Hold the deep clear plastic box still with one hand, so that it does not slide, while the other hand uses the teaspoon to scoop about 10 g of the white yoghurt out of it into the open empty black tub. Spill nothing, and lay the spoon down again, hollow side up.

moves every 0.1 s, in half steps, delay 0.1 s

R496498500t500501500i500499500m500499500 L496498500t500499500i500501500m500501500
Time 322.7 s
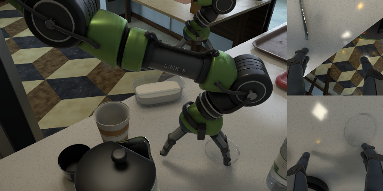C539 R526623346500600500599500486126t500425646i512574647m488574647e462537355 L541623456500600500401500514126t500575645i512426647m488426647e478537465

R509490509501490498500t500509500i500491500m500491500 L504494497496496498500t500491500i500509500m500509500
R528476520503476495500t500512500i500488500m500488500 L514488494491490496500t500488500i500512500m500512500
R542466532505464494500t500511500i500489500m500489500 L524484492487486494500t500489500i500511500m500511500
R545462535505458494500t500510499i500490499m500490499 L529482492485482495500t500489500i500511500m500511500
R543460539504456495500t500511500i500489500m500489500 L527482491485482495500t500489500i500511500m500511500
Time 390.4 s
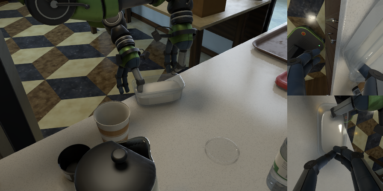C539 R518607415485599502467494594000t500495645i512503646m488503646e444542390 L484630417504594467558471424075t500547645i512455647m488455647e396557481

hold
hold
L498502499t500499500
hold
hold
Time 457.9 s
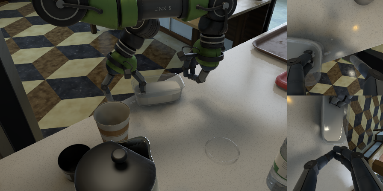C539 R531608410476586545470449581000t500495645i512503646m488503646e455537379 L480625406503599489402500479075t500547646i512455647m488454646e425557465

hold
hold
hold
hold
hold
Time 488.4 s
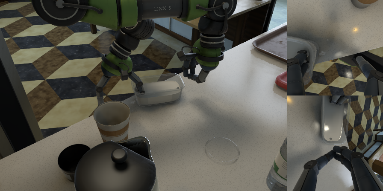C539 R531608410476586545470449581000t500495645i512503646m488503646e455537379 L477625404503599488404500472108t500564645i512437647m488440647e423558466

Lm500498500
Lm500497499
hold
Lm500497499
hold
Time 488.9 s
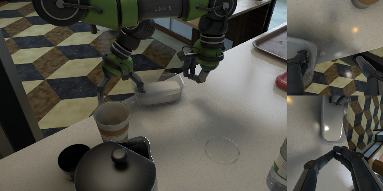C539 R531608410476586545470449581000t500495645i512503646m488503646e455537379 L477625404503599488404500472109t500564645i512437647m488438647e423558466

Lm500498500
hold
hold
hold
hold
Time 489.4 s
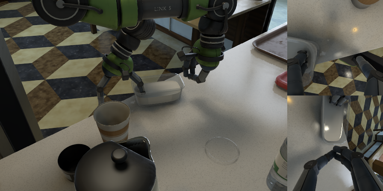C539 R531608410476586545470449581000t500495645i512503646m488503646e455537379 L477625404503599488404499472110t500564645i512437647m488436646e423558466

hold
L498494499
L498488499m500501500
L500484500
L499484502t500497500i500502500m500504500
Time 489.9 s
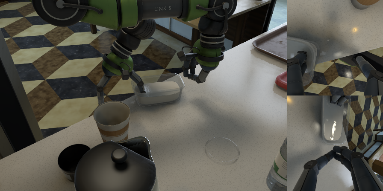C539 R531608410476586545470449581000t500495645i512503646m488503646e455537379 L477625404503599488404499472110t500564645i512437647m488436646e423558466

L502488501t500496501m500503501
L502492501t500497500i500502500m500503500
L504494502500498500500
L505494503t500496501i500503501m500504501
L505496503499498502500t500496500i500504500m500505500
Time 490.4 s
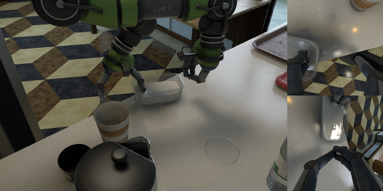C539 R531608410476586545470449581000t500495645i512503646m488503646e455537379 L478622404503599488404499471104t500561646i512439647m488440647e423558466

L506496501
L506496501t500497499i500503499
L506496501500498500500t500497500i500503500m500504500
L505498503t500496500i500504500m500504500
L504500502500498500500t500495500i500505500m500504500
